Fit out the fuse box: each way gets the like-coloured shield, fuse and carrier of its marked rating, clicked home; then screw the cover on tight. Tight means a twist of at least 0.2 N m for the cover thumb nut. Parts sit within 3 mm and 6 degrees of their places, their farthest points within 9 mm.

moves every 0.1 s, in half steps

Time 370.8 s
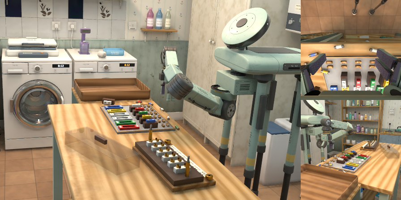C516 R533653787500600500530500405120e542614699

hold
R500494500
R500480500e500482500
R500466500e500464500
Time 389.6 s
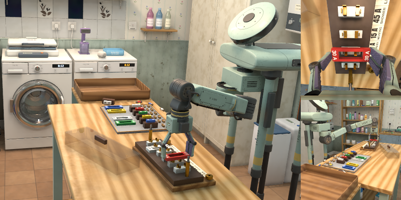C516 R536653601500600500591500541095e604620653

R500508500
R500518500
R500530498
R500534498
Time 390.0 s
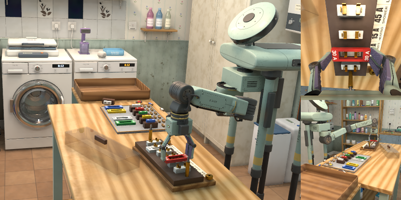C516 R536656601500600500591500541095e605621653

R500532500502500502500
R502522500
R502510500
hold
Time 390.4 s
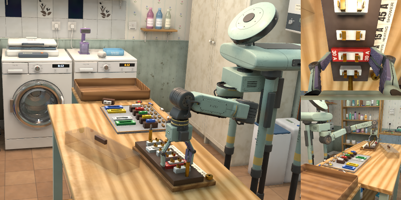C516 R536661601499600501591501541095e607624652

hold
hold
R498502500500500500510
R500502500500500500506
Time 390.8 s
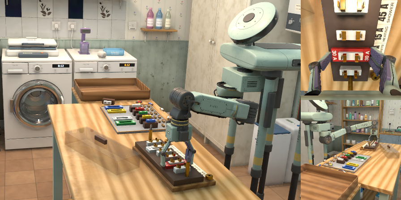C516 R536661601499600500591501541098e607624652

hold
hold
R500492500
R498478500
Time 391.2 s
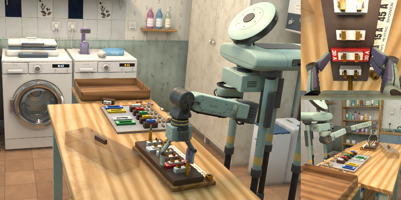C516 R536660601499600501591501541101e607624652

R496450504500494500500
R495422512500486498500
R486408533500476498500
R475416562500472500500
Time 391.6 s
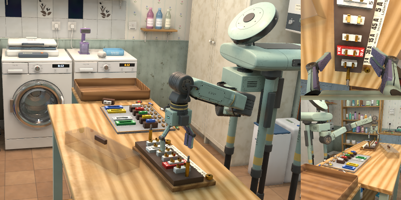C516 R534645606500600501586500552101e603617654

R464436587500468500460
R459458599500468500460
R454478608500468500460
R452492612500468500500
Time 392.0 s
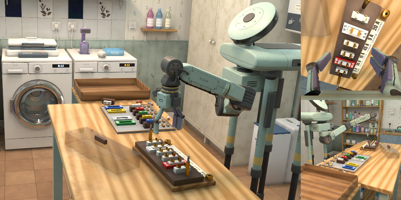C516 R525637626500600499572501569101e603611657

R452500614502468500500
R452504614502468500460
R454506610502468500460
R450506614502468500460
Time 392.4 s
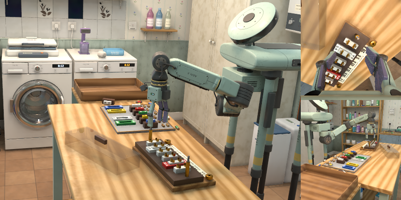C516 R516637649500600499554500584074e600608658

R450504616502468500500
R452504614502468500500
R454504610502468500500
R452506610502468502500
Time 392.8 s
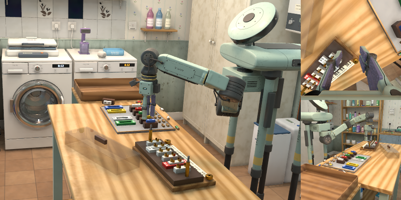C516 R506638672501600500534500594047e592604661

R452506612500466502500e445486520
R454506612500466500500e437496519
R452504612502468500500e430498523
R452506610502468500500e424510524
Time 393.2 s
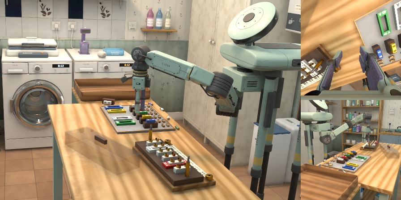C516 R496639695501600500511500599047e580601666

R452510610500468502500e424508530
R454518610500468502500e426504536
R456530608500468500500e422516534
R457544601500468500500e426524532
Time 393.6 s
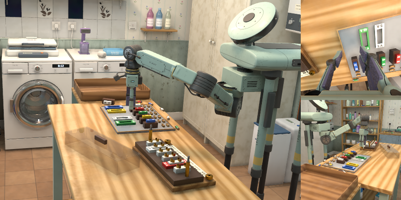C516 R487644717501600500489500599047e564603672

R462564585502468500500
R473582564502468502500
R485580537500476502500
R493562517500486502500
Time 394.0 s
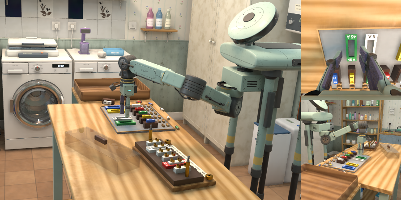C516 R481659729501600500470500595047e554608676

R498534504500494500500
R500514498
hold
hold
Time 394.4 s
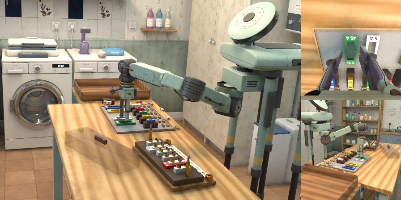C516 R481662729501600500468501595047e553610676

R502510498502500502500
R502520498
R502524498500500502500
R500522500
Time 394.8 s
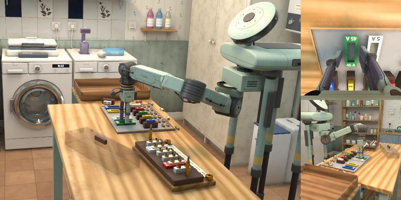C516 R482666729499600500468500595047e554611675

hold
hold
hold
R502500500500500500479
hold
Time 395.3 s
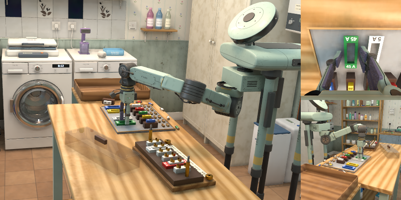C516 R482667729499600500468500595045e554612674

hold
hold
hold
hold
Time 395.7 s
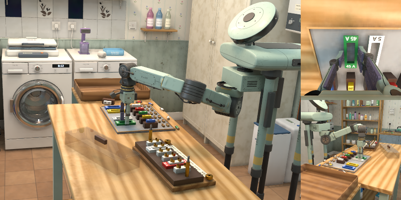C516 R482667729499600500468499595036e554612674

hold
hold
R500492500
R500480498
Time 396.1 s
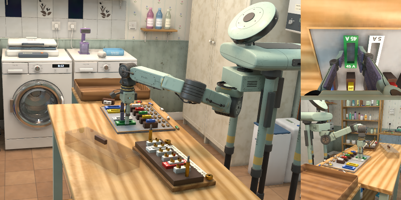C516 R482666729499600500468499595035e554612674

R503456488
R510434471500498500500
R522424448
R531432426500498500500
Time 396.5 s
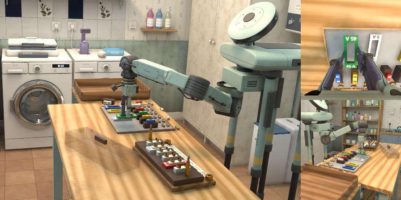C516 R484655723499600500467499595035e559607674

R539442407500498498500
R543456401500496498500
R542466397
R542472395500498500500
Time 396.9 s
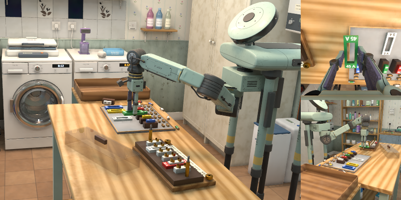C516 R492645703499600501466499594035e573604667

R542476395500498500500
R544476392
R544478394498498498500e555510480
R544478394498496498500
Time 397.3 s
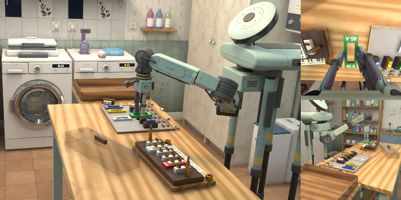C516 R501640682499600501464499593035e586606661

R544478392
R544476394500498500500
R544476394500498500500
R544480394
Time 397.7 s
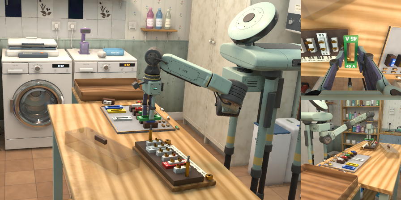C516 R511635660499600501463499593035e595607659

R542484393498496498500
R544492390
R544506392498496500500
R543526399
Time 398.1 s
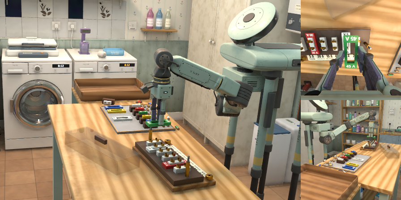C516 R520633638499600501461499592035e600608658

R536548415498498500500
R524572440
R512574467500498500500
R505560488
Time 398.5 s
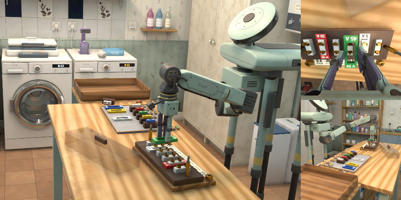C516 R526646624500600501459499591035e605615655

R500532498
R500514500
R500504500
hold
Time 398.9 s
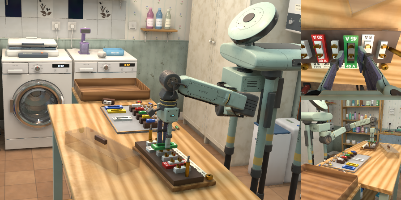C516 R526650624499600501459499591035e606617654

hold
R500508502498500500500
R500518504
R500530504e512502499
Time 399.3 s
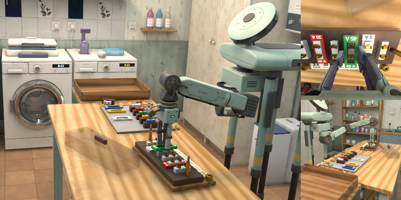C516 R526652624499600500459500591035e607618654

R500534502e510494501
R500530500e510496501
R500522500500500500500
R502512500
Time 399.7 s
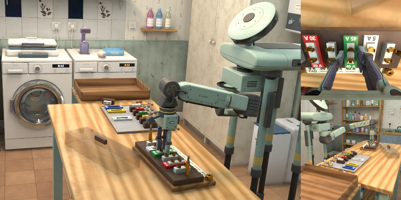C516 R526658624500600500459500591035e609618654

R500504500
hold
hold
R500502500500500500510
R500502500500500500505
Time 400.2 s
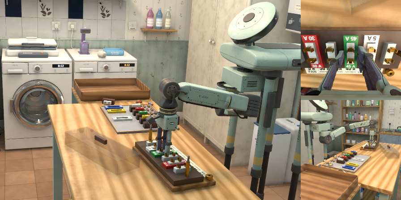C516 R526658624499600500459500591035e609618654

hold
hold
R500492500
R500478500
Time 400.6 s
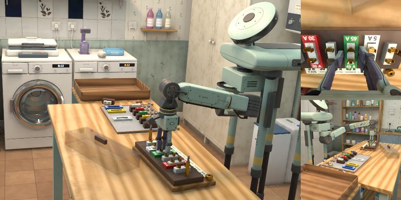C516 R526658624500600500459500591040e609618654

R496452506
R495424512
R489414535500502500500
R479422564
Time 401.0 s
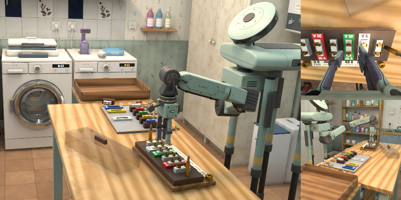C516 R525645628499600500460500591040e606611656

R467446589500502498507
R461468601500502498500
R458486611
R460500611500502500500
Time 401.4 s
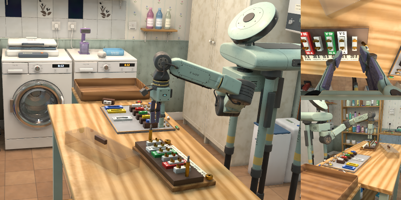C516 R517637647500600499461501592047e602605659

R460508613500504500500
R460514613
R460514609502502500500
R458514611
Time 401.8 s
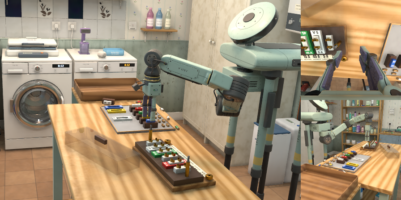C516 R509639670500600499463501593047e595603661

R460514611502502500500
R460514613e439506511
R460512611500504500500e428520509
R460514609
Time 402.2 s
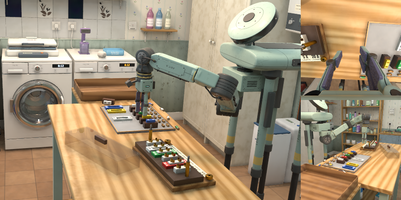C516 R501642693501600499464501593047e582603664

R458514611
R460512611502502502500
R460514611e422510534
R460518611502502500500e412526537
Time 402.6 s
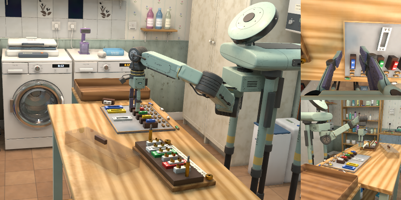C516 R492644716500600499466501594047e567603670

R460524607500502500500e419522542
R462532607
R465542599500504502500
R470558584
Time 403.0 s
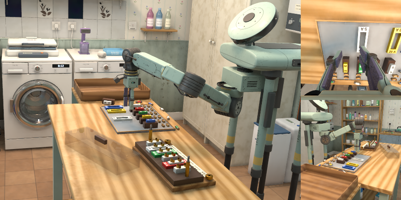C516 R485651738501600499467501594047e551606680

R478562556
R490552527
R496534506
hold
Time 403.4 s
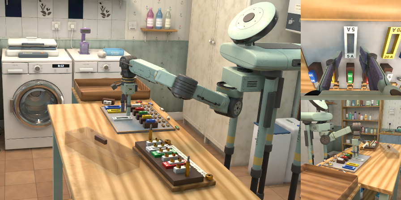C516 R482661746500600499468501595047e546610683

hold
hold
hold
R502512498502502500500
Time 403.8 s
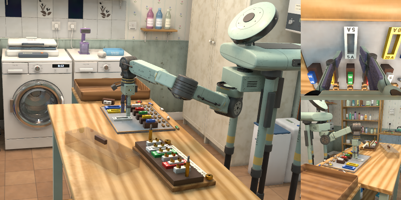C516 R482662745500600499468500595047e546610683

R502522498
R500526498
R500522500
R500514500
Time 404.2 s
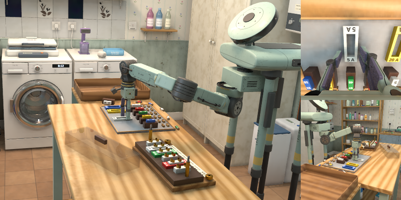C516 R482667745500600500469500595047e546613682

hold
hold
R500500500500500500479
hold
hold
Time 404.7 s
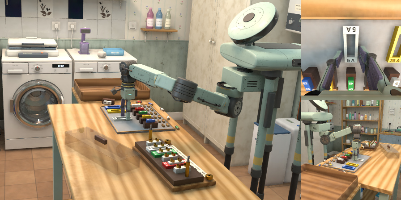C516 R482667745500600500469500595043e546613682

hold
hold
hold
hold
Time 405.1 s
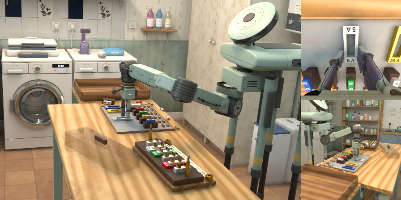C516 R482667745500600500469500595036e546613682

hold
R500496500
R500484500
R502466496
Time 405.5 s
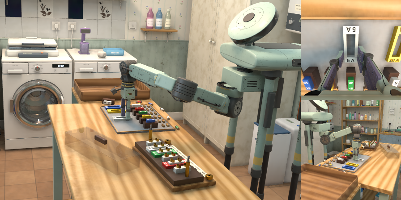C516 R482666745500600500469500595035e546612682

R507442481500498500500
R515422463
R525420436
R534432417
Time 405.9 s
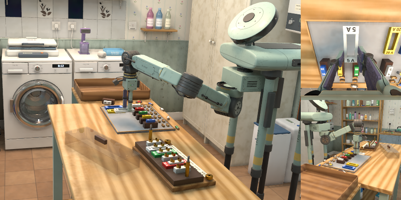C516 R485652738500600500468499595035e552607679

R541452401500498498500
R546462392e572500448
R546476390500498498500e572510448
R544482390
